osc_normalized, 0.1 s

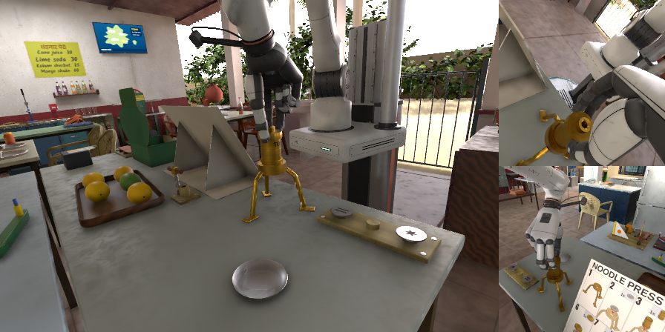R 475 213 1004, 0 0 -100, -79 -62 0, 49, tips 17 31 176, 35 100 178, 9 103 178, -14 61 79, -31 60 72. Base. Camera 798 739 1115, -43 -85 -30, -88 47 -9

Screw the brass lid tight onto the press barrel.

[-0.001, 0.003, 0.005, 0.000, 0.000, 0.000, 0.25, 0.000, 0.000, 0.000, 0.000, 0.000, 0.000, 0.000, 0.000, 0.000, 0.000, 0.000, 0.000, 0.000, 0.000, 0.000, 0.000, 0.000, 0.000]
